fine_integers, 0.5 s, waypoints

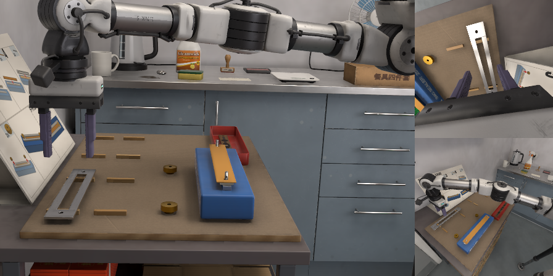R 770 471 105, -1 -1 -100, 95 31 -1, 58. Base. Camera 316 1296 349, 25 -94 -23, -96 -26 4
76982,47058,10453,-18488,-25396,179,5772,0,0,0

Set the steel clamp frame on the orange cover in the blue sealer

77901,44338,3732,-18494,-25391,171,5796,-2,2,0
